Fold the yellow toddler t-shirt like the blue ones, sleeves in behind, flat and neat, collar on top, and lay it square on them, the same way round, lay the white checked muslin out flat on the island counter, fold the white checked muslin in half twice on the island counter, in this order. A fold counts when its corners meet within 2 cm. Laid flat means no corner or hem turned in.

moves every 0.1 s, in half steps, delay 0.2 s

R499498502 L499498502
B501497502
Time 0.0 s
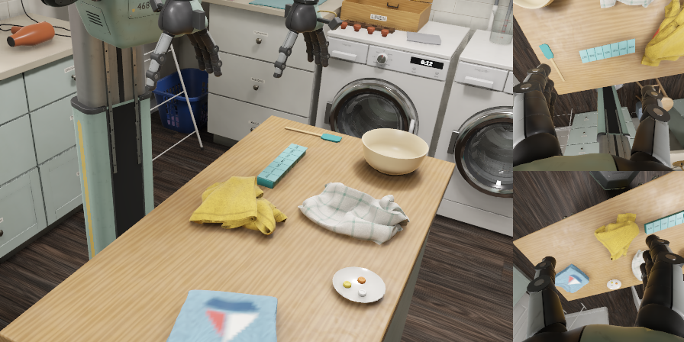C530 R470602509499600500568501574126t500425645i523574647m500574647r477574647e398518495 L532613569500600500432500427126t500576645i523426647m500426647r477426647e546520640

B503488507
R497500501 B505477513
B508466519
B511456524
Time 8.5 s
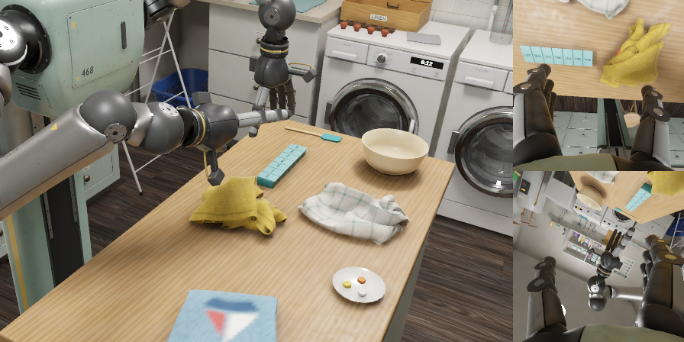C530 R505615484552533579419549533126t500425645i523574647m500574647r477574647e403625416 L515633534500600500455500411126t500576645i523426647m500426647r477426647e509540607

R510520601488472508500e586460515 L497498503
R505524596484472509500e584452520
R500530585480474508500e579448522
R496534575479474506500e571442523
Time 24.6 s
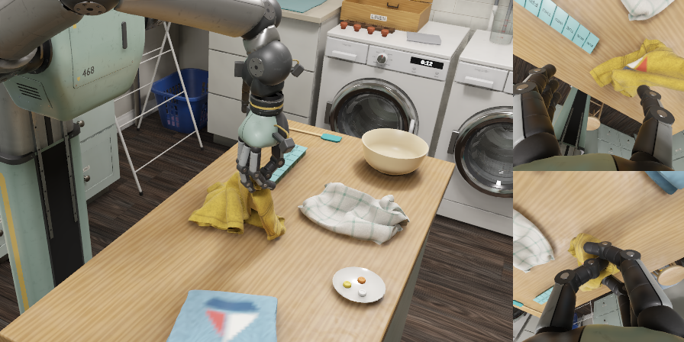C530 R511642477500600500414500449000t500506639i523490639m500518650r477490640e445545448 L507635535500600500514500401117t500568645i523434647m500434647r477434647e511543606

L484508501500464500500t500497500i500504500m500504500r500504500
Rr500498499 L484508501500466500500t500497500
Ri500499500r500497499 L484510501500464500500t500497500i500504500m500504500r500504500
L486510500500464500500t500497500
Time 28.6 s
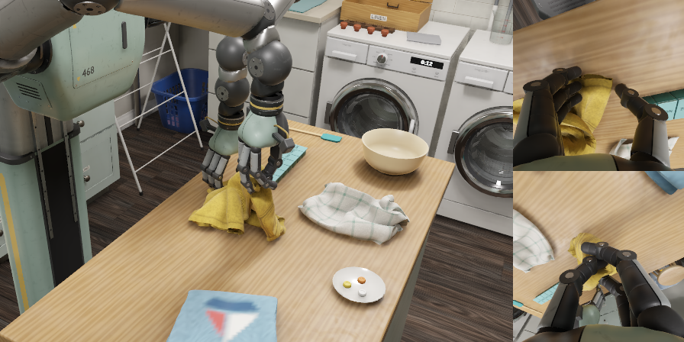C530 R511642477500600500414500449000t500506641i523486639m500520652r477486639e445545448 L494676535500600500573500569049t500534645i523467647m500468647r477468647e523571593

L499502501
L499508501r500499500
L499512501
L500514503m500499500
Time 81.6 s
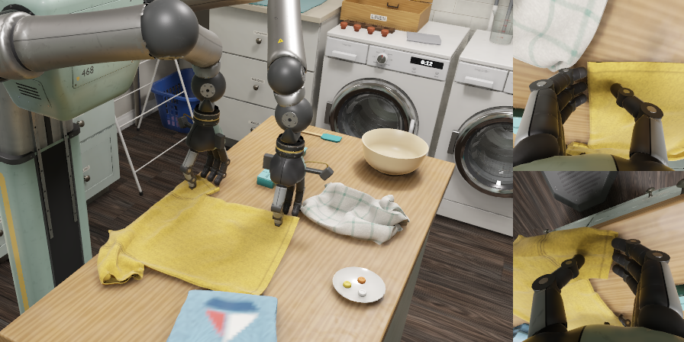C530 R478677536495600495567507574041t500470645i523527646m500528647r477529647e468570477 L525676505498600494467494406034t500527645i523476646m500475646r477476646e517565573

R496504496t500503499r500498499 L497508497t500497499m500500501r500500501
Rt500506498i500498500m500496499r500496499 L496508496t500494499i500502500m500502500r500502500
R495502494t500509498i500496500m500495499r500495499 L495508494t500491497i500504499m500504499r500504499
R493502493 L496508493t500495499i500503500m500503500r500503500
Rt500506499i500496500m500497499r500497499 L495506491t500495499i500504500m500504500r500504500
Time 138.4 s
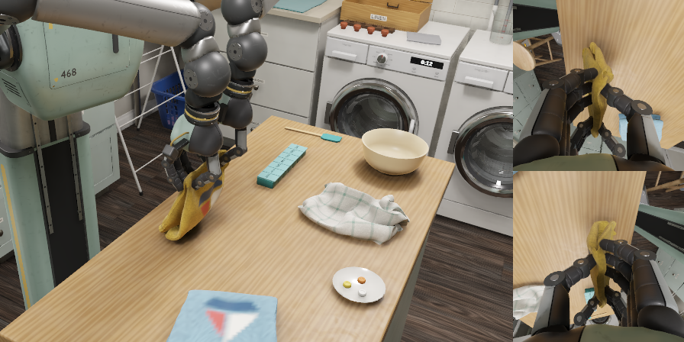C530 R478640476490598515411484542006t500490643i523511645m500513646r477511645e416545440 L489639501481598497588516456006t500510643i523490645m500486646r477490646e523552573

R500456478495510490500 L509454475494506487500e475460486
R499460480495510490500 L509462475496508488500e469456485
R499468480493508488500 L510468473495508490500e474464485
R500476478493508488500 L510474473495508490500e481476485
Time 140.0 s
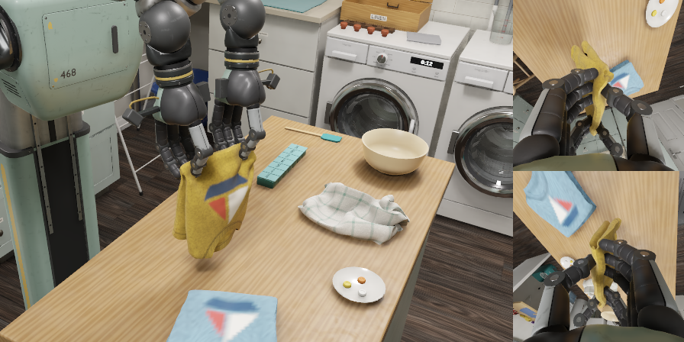C530 R481622451519598490436520574006t500490643i523510645m500513646r477511645e397538434 L501621469504597477566481427006t500510643i523490645m500486646r477490646e509538558

R501494462492518490500 L512494448489516491500
R501496462492516490500 L511494450491516492500
R501496462491516492500 L509496449491516492500
R501494462491518492500e497496501 L510496447491516492500
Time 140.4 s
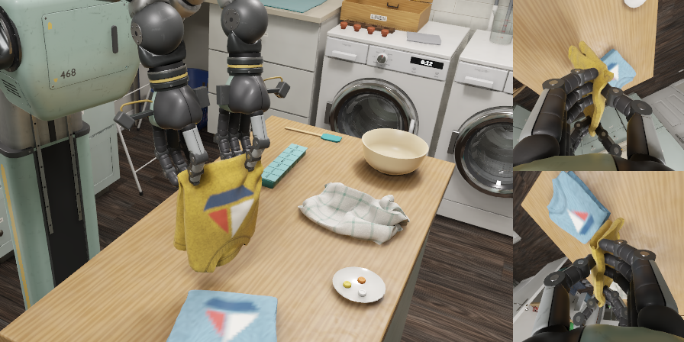C530 R481621442524595482448529580006t500490643i523510645m500513646r477511645e395538432 L504620457507595470555472421006t500510643i523491645m500486646r477490646e507539552

R499494464491518492500e498494503 L511496450491516492500
R499496464491518492500e497490508 L510496452489516491500
R500498467491516492500e500486512 L507498452489516491500
R501496469489516491500e502492508 L508498455491514492500
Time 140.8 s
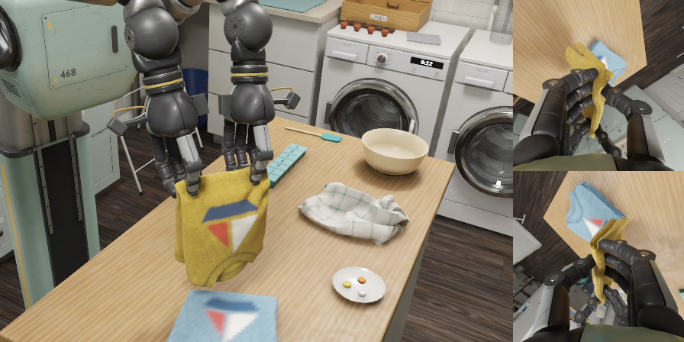C530 R481620433526592472460537584006t500490643i523510645m500513646r477511645e393537433 L506619444508593463543464417006t500510643i523491645m500486646r477490646e504541545

R501498469488516492500e508498505 L508498458490512493500
R499500468489514495500 L507498457487514494500
R501498469488514497500 L507498457486512496500
R501500469486514496500 L504500457485512497500
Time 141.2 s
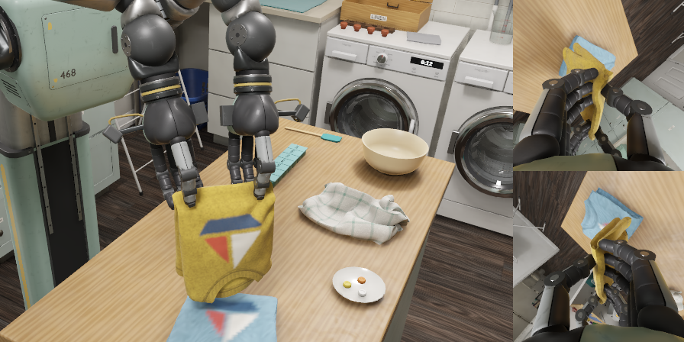C530 R482620425527588462473545585006t500490643i523510645m500513646r477511645e394535435 L508619433509589456531456416006t500510643i523491645m500486646r477490646e503543541

R501500469486514496500 L503500459488512497500
R499498468488514497500 L504500457488512497500
R498498470488514497500 L504498457486512496500
R498500470486514496500 L504500457486512496500
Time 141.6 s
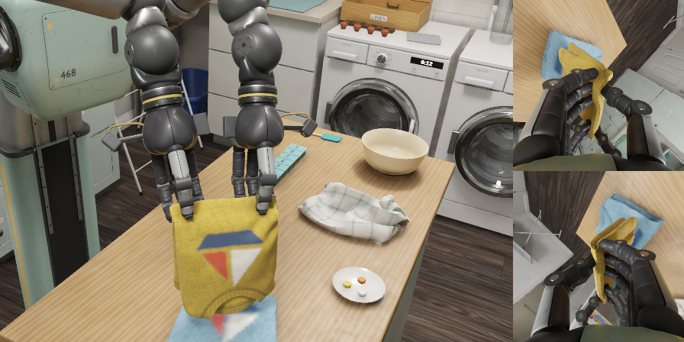C530 R482620417525583451483554583006t500490643i523510645m500513646r477511645e397536436 L509619423506585447522447418006t500510643i523491645m500486646r477490645e503548537

R500502471487514494500 L501500458486514496500
R500502471489514495500 L503502459486512496500
R500502471488514497500 L501502458488512497500
R501500469486514496500 L499502457488512497500
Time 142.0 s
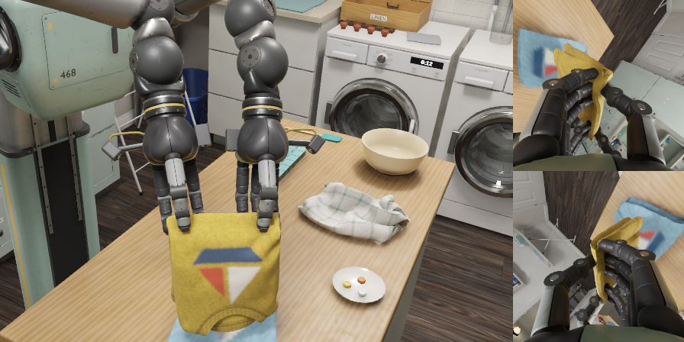C530 R482621409522578441494561579006t500490643i523510645m500513646r477511645e401537437 L509619412503579438513439422006t500510643i523491645m500486646r477490645e503553533

R498502470486514496500 L501502458486512496500
R498502470486514496500 L498502458486512496500
R500502471488512497500 L498502458486512496500
R500502471489514495500 L498504458486512496500
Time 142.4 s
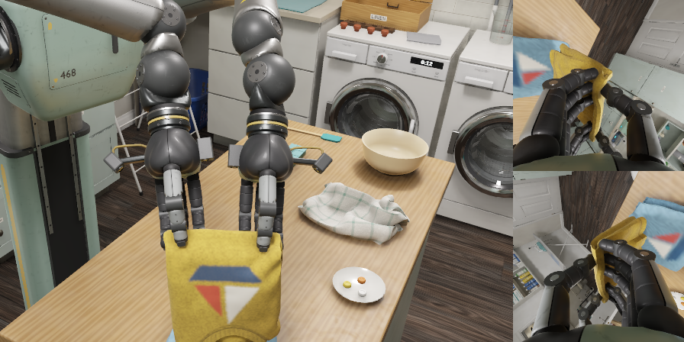C530 R482621402517571432504569572006t500490643i523510645m500513646r477511645e406538438 L509620402499573431504432427006t500510643i523491645m500486646r477490645e501559528

R498504470487514494500i500499500 L498504458486512496500
R499504473488512497500 L498504463488512497500
R498502484491508499500 L498502477
L499498494496502500500
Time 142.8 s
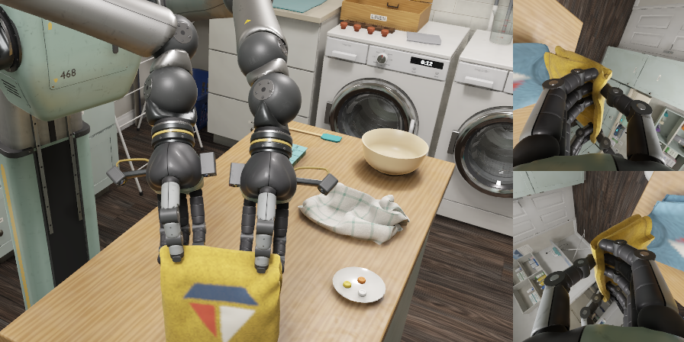C530 R482622394512564424513575565006t500490643i523510645m500513646r477511645e411541439 L509621392494566425495425434006t500510643i523491645m500486646r477490645e498566522

hold
hold
hold
hold
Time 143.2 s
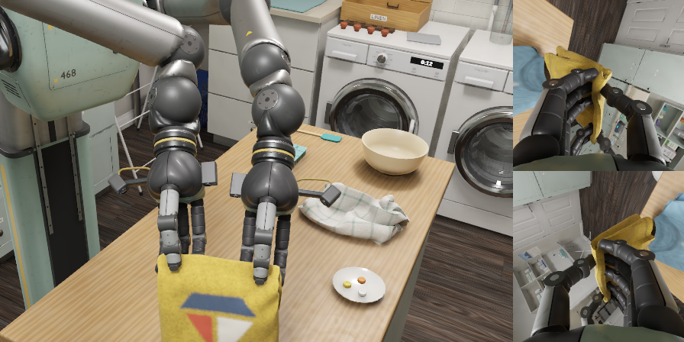C530 R481623392510562422515576563006t500490643i523510645m500513646r477511645e412541440 L509622389493564423493423436006t500510643i523491645m500486646r477490645e498567521

R502498504 L501498506
Re506498506
L501496506500500500500
hold
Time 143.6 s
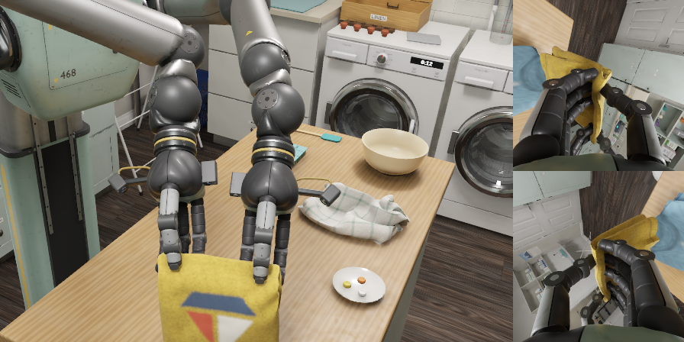C530 R482623393510562422515576563006t500490643i523510645m500513646r477511645e412541440 L509622390493564423493423436006t500510643i523491645m500486646r477490645e498567522

hold
hold
hold
hold
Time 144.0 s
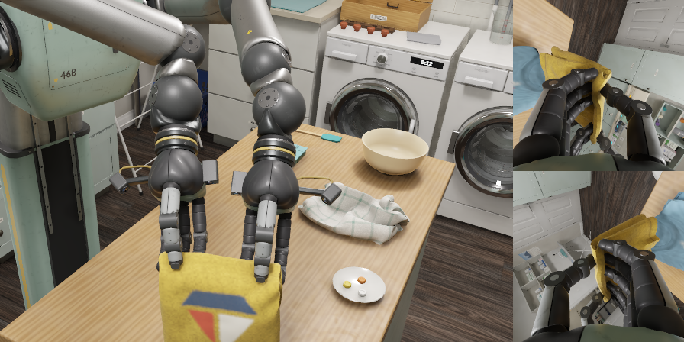C530 R482622393510562422515577563006t500490643i523510645m500513646r477511645e413541441 L509621390493564424493423436006t500510643i523491645m500486646r477490645e498567522

hold
hold
hold
L500498504
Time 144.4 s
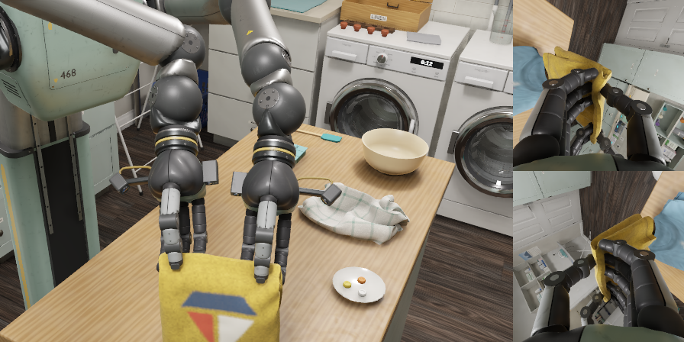C530 R482623393510562422515576563006t500490643i523510645m500513646r477511645e413541441 L509621390493564424493423436006t500510643i523491645m500486646r477490645e498567522

hold
hold
hold
hold
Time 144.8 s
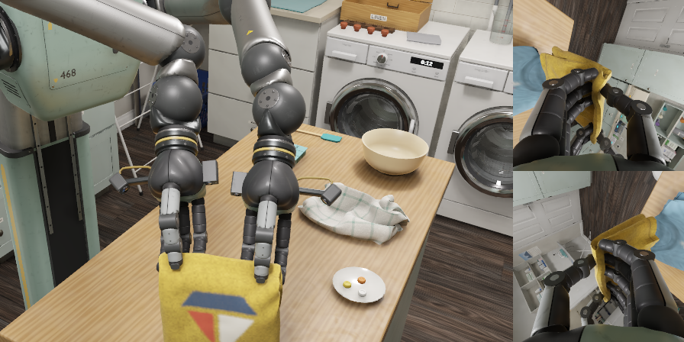C530 R482623393510562422515576563006t500490643i523510645m500513646r477511645e413541441 L509621390493564424493423436006t500510643i523491645m500486646r477490645e498567522

hold
hold
hold
hold
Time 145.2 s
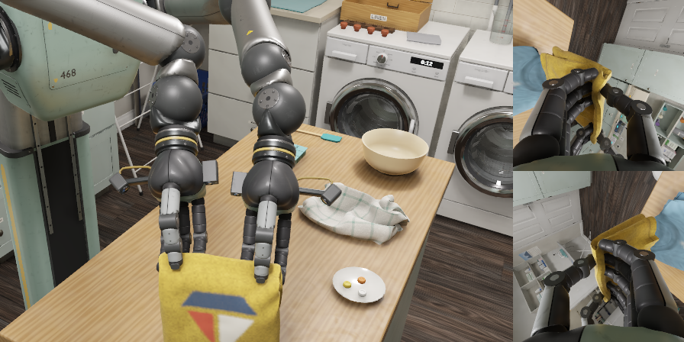C530 R482623393510562422515576563006t500490643i523510645m500513646r477511645e413541441 L509621390493564424493423436006t500510643i523491645m500486646r477490645e498567522

hold
hold
hold
hold
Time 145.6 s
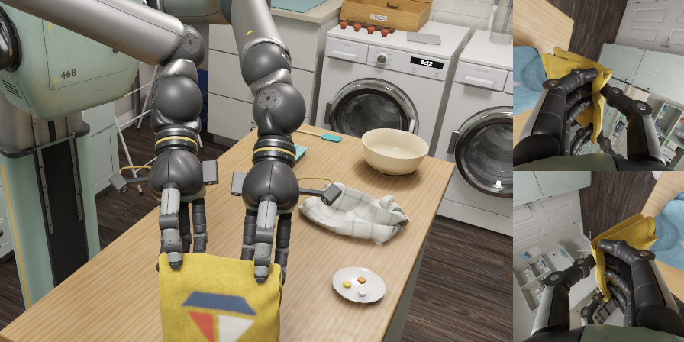C530 R482623393510562422515576563006t500490643i523510645m500513646r477511645e413541441 L509621390493564424493423436006t500510643i523491645m500486646r477490645e498567522

hold
R499508494 L498510496
R497520486 L497520486
R498526484498500499500 L498526484497500501500
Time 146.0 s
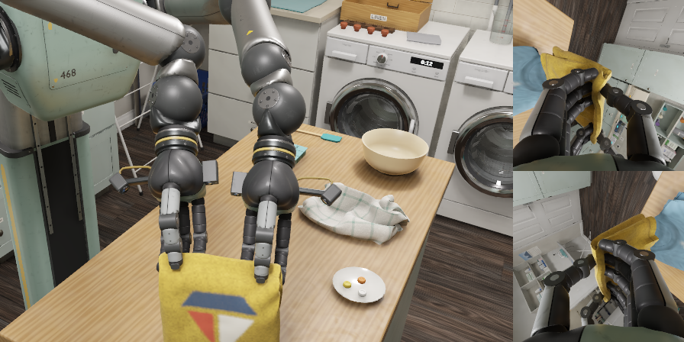C530 R482623393510562422515576563006t500490643i523510645m500513646r477511645e413541440 L509622390493564424493423436006t500510643i523491645m500486646r477490645e497568521

R499524487 L498526489
R499524494 L498524496
R499522502497500501500 L498522503
R499522509 L499522509
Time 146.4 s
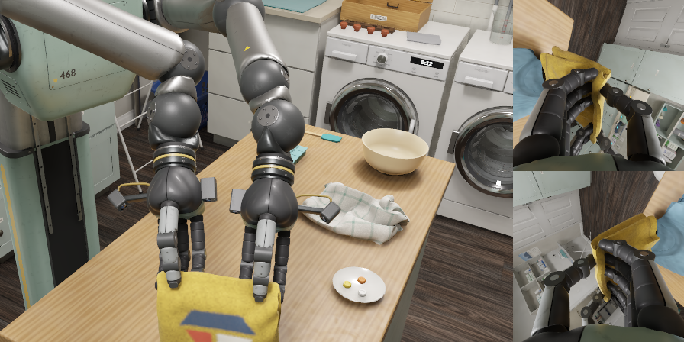C530 R482629389510562422515577562006t500490643i523510645m500513646r477511645e414545438 L509628386492563423494423437006t500510643i523491645m500486646r477490645e495574518

R500522514500500500500 L500524514
R500522519 L500524522
R501520524501500498500 L501520527
R502520530 L504520531
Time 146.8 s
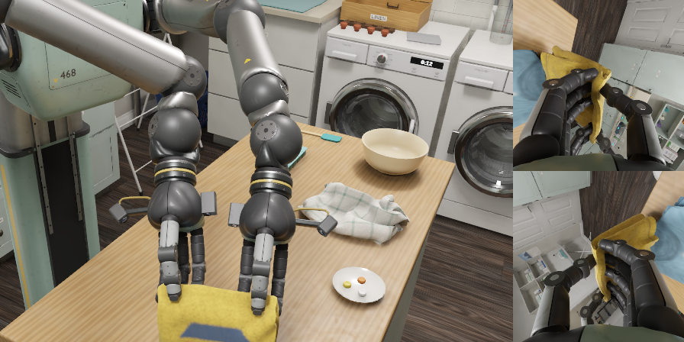C530 R482634390510561421515577562006t500490643i523510645m500513646r477511645e416548438 L509633387493563423494423437006t500510643i523491645m500486646r477490645e498575519

R503522533 L502520534503500499500
R502522534502500501500 L502522534
R500522533 L503522533
R501524532502500501500 L503524533502502501500
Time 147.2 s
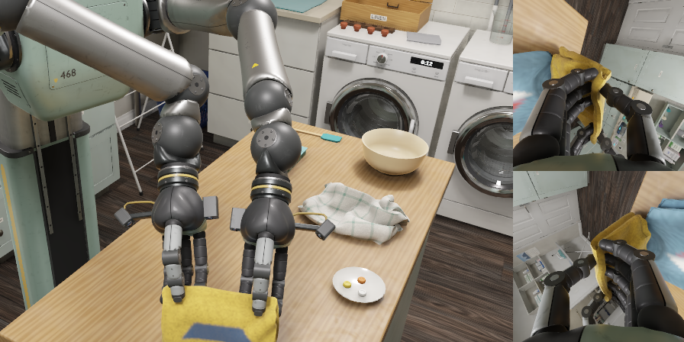C530 R482640396510562422515577562006t500490643i523510645m500513646r477511645e420550439 L509638393493564424494423436006t500510643i523491645m500486646r477490645e504574524

R504526531503500499500 L503524533
R501524532504500500500e520510513 L501524532504500500500
R500526533e525504523 L502526534504500500500
R502524534503500499500e528500527 L502524534
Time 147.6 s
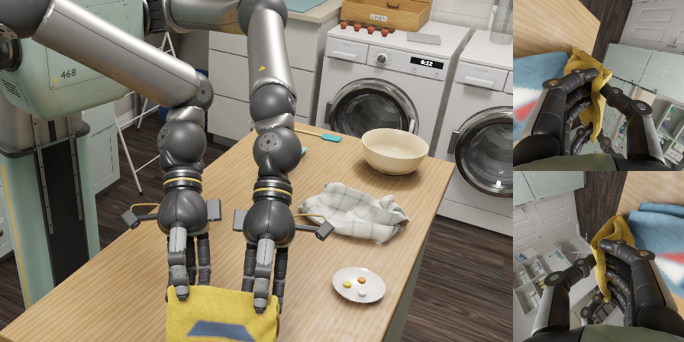C530 R483645403510563423515575564006t500490643i523510645m500513646r477511645e424553442 L510644400492565424494424435006t500510643i523491645m500486646r477490645e508575529

R500524533504500500500e525508521 L502526534503500502500
R501524532 L501524532504500500500
R501524527503500502500 L502522530504502500500
R501520527503502502500 L501518527
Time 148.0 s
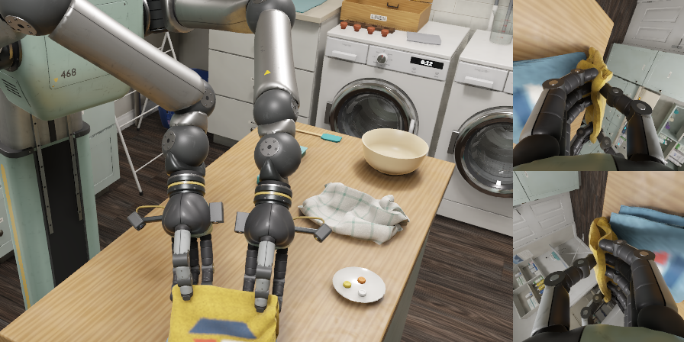C530 R484651410510565425514574566006t500490643i523510645m500513646r477511645e429553446 L511650407492567426494426433006t500510643i523491645m500486646r477490645e512575533

R501518527 L501520527502500501500
R500518529503500502500 L501520527503500502500e506504506
R500516526 L500516526503502502500
R499516523502500501500e516510515 L501514524503502502500
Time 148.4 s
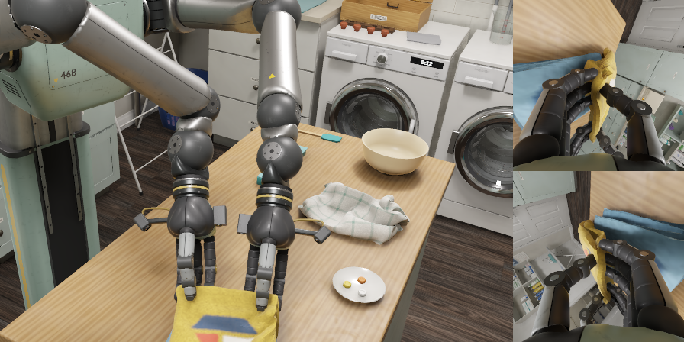C530 R484656415508567426514573567006t500490643i523510645m500513646r477511645e432556448 L512655413491568428494427432006t500510643i523491645m500486646r477490645e515576536

R500516522503502502500e517504521 L501516524
R500514522e517504521 L500516522502500501500
R500512522502500501500e514504519 L501512520503502502500
R500512519503500502500e510504514 L500510519
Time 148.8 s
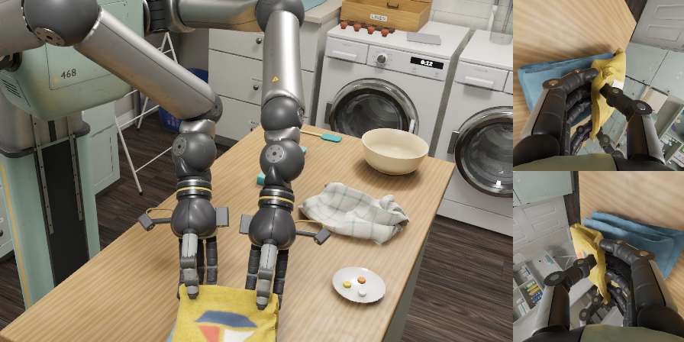C530 R485660421507569428513571569006t500490643i523510645m500513646r477511645e436557452 L512659418489570429495429430006t500510643i523491645m500486646r477490645e517576539

R499510516e509508508 L500510519502500501500
R499510516503500499500 L499510516502500501500
R499510516503500499500 L499510516
R499508513 L500508514503500499500
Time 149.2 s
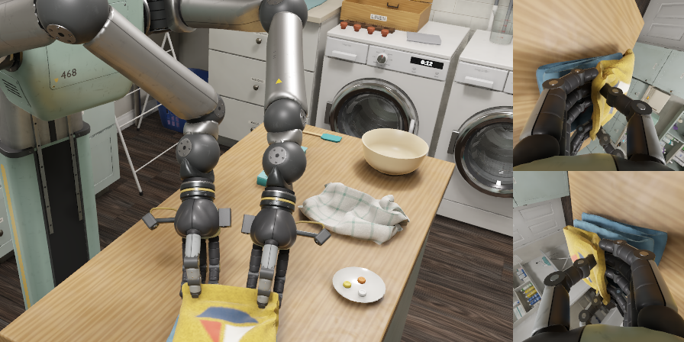C530 R485663424506570429512570570006t500490643i523510645m500513646r477511645e437558455 L513662421488571431495430429006t500510643i523491645m500486646r477490645e518577541

R499506513502502501500 L500506514504500500500
R499506513503502502500 L499506513
R498504511 L498506511502502501500
R498502506
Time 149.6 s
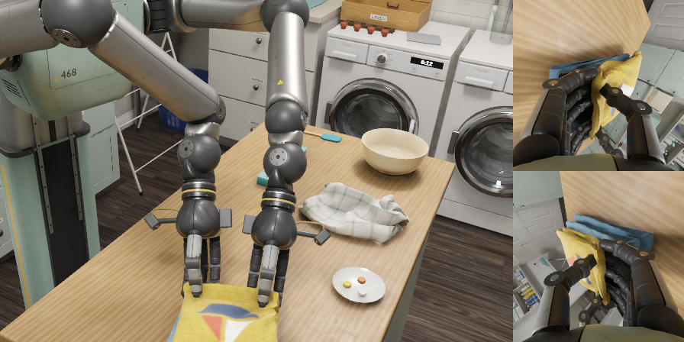C530 R486665427505571430513569571006t500490643i523510645m500513646r477511645e439560455 L513664424488572432495431428006t500510643i523491645m500486646r477490645e519577543

hold
hold
hold
hold
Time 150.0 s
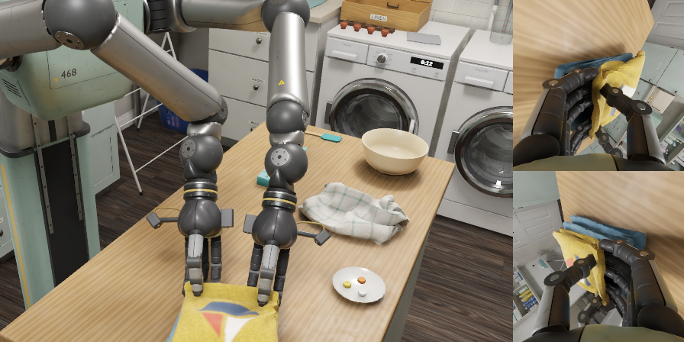C530 R486666428505572431512568572006t500490643i523510645m500513646r477511645e439560456 L513665425487573433495432427005t500510643i523491645m500487646r477490645e519577543

hold
R496498500
L499498502
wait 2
R497498508 L497500508
R497500512498500499500 L499500513
R496500517 L499500516497500501500
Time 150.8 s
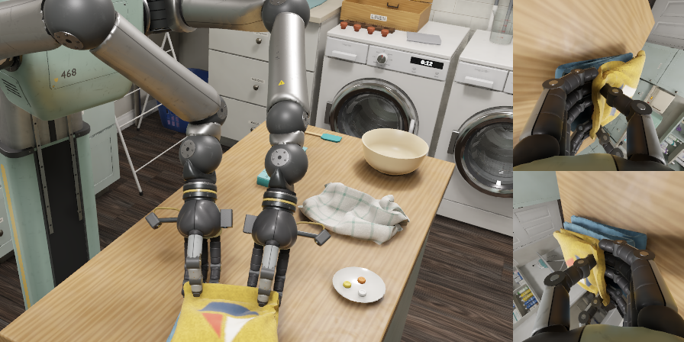C530 R486666428505572431512568572006t500490643i523510645m500513646r477511645e439560456 L513665425487573433495432427005t500510643i523491645m500487646r477490645e519577543

R496500517497500501500 L497500515
R496500517497502501500 L496502517497500501500
R497502515 L497502515
R497500515497500501500 L497502515498500499500
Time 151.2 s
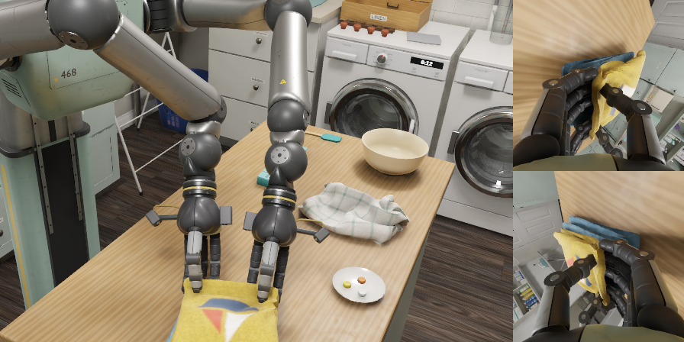C530 R485666431505571429512570571006t500490643i523510645m500513646r477511645e441561458 L513665428486572432495431428005t500510643i523491645m500487646r477490645e521577546

R496500514497500501500 L497502512498502499500t500494498m500505499
L499500509
hold
L497500501i500502500m500505498r500502500
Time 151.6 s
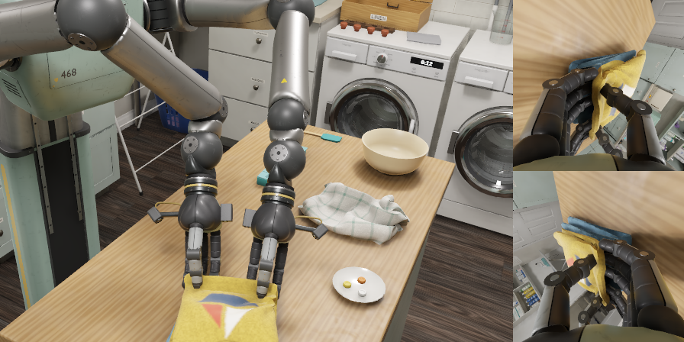C530 R485667434504570428512571570006t500490643i523510645m500513646r477511645e442562460 L513665431486571431494430429005t500510643i523491645m500487647r477490645e522577549

L497500501
R499498502 Lr500503499
R500498504500502500500 L497500501500502500500t500493497
R498498506500506500500 L497500501500504500500i500502499e502512501
R498498506500506500500 L497500501500504500500e503518502
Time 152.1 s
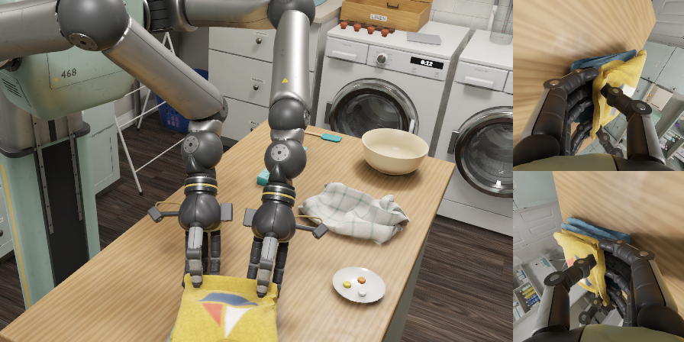C530 R485667434504570428513571570006t500490643i523510645m500513646r477511645e442562460 L513666431486571431494430429005t500510644i523491646m500488647r477491646e523577549

R498500506500506500500 L499500502500506500500e503518502
R498500506 L499500502500506500500
R497498505500504500500 L499500502500504500500
R497498505
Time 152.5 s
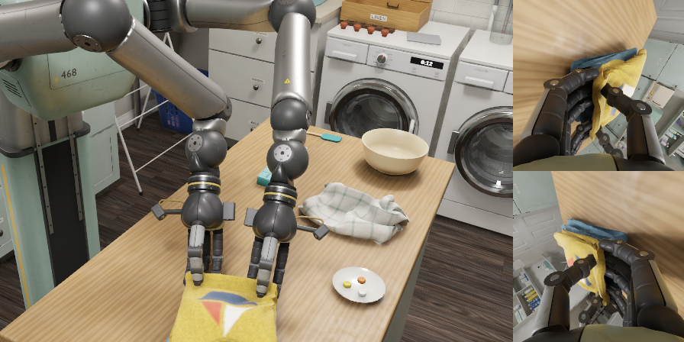C530 R486667436501570428516571569006t500490643i523510645m500513646r477511645e443563462 L513666431483571431492430430005t500510644i523492645m500488647r477491645e523579550

L497498501500502500500
hold
hold
hold
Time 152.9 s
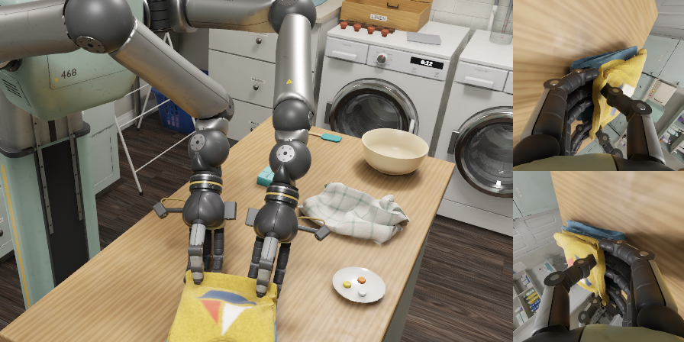C530 R486667436500570428516571569006t500490643i523510645m500513646r477511645e444563462 L513666432482571432490429430005t500510644i523492645m500488647r477491645e523579550

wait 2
R497498501501502498500
R497498501504500498500t500505499i500499500m500495499 L499498502503500499500
Rt500506498 Lt500495498i500501500m500504499r500501500
R497498501503500499500 L497498501504500498500t500501500i500497501m500501499r500498500
R498498503504500500500t500502499i500501500m500496499r500499500 L499498502504500498500t500506501i500494501m500498500r500495501
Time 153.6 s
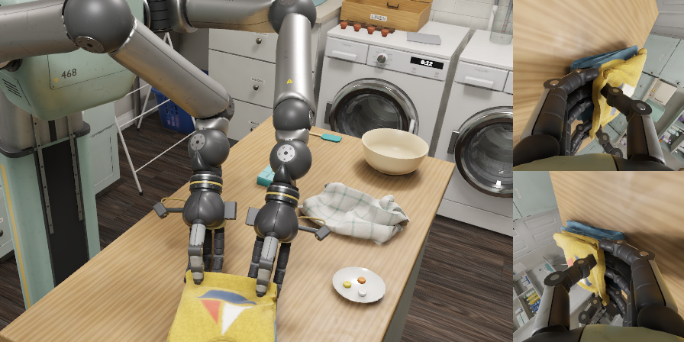C530 R486667436500571429517570570006t500490643i523510645m500513646r477511645e443563461 L513665432482571432490430429005t500510644i523492645m500487647r477491645e523579549

R498496503506500499500t500497501i500503501m500499500r500502501 L499498502503500499500t500505501i500495501m500499500r500496501
Rt500491502i500507501m500504500r500506501 L498498503504500500500t500508501i500494501m500496500r500494501
R498498503503500499500t500494502i500504501m500501500r500503501 L497498505506500499500t500505501i500495501m500497500r500498500
R497498505503500499500t500491502i500505501m500504500r500505501 L497498505t500507501i500491501m500493500r500495500
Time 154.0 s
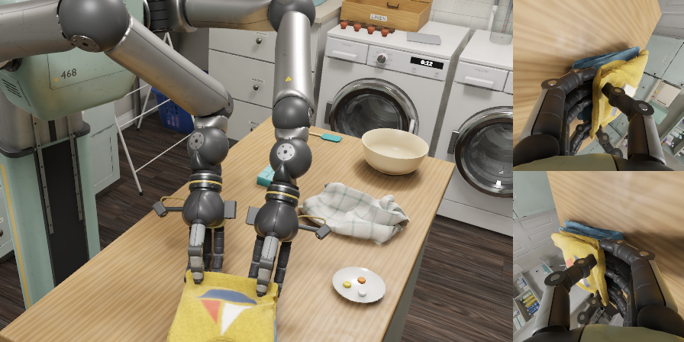C530 R486666437501573431517567572008t500488644i523512646m500514647r477512646e442562460 L513665432482573434490432427010t500515644i523488646m500487646r477486647e522577548

R497498505504500498500t500496500i500502500m500501499r500502500 L497500505503500499500t500502500i500493501m500495500r500499500
R498498503506500499500t500495500i500505500m500504500r500505500 L498500506504500500500t500503500i500489501m500492501r500496500
R500498504t500500499i500501500m500501500r500501500 L498500506504500500500t500501500m500494501r500498500
R500498507506498499500t500497500i500504500m500504500r500504500 L498502506506500499500t500504500i500487501m500492501r500495500
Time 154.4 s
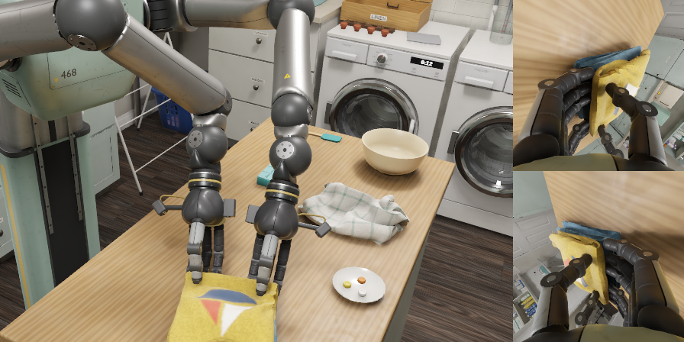C530 R485666438501575433518565574018t500481645i523517647m500517646r477517647e441561458 L513665433483575436489434425020t500520645i523484646m500482646r477483647e522576548

R499498509507498500500t500499500i500502500m500502500r500502500 L498502511508500498500t500502500i500490502m500494501r500498500
R498500511507498500500t500496500i500504500m500504500r500504500 L499502513508498498500t500503500i500489502m500493501r500497500
R499500513507500497500t500498500i500501500m500502500r500501500 L500498512506498499500i500498501m500499500
R499500516507500497500t500497500i500502500m500503500r500502500 L501500517507500500500i500504500m500502500r500498500
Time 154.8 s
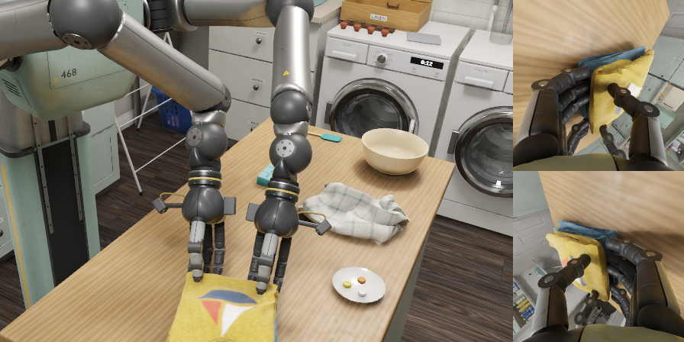C530 R486666439502577437517562577024t500479645i523520647m500520647r477520647e440560457 L513666435484578440489438422030t500523645i523474647m500475647r477479647e521574547

R501500517507498500500 L500500519507500500500t500501500
R500500519507498500500t500498500i500502500r500502500 L500498519506500499500
R500500519508498498500m500501500 L501498520508500498500t500501500r500499500
R500500519508498498500t500499500m500501500 L501500520508500498500
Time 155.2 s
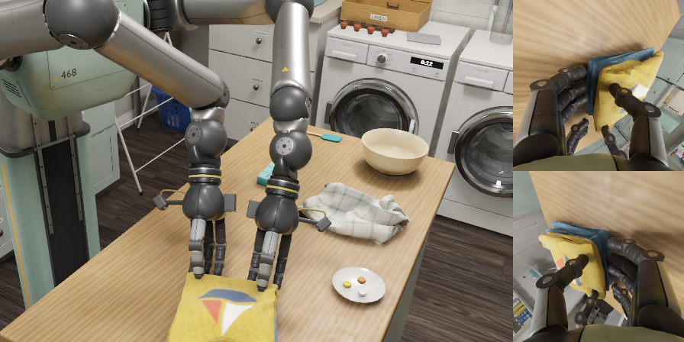C530 R486667443503581441517558580030t500476645i523522647m500523647r477522647e439560456 L513666438484581444489442419031t500525645i523475647m500476647r477477647e521573548

R501500517507498500500i500501500 L500498519507498500500
R501494517507498500500 L501494520507498500500
R501488517507498500500t500499500i500501500m500501500r500501500e494488498 L501488520508498498500t500501500i500499500m500499500r500499500
R500482519507498500500e493474507 L501482520508498498500
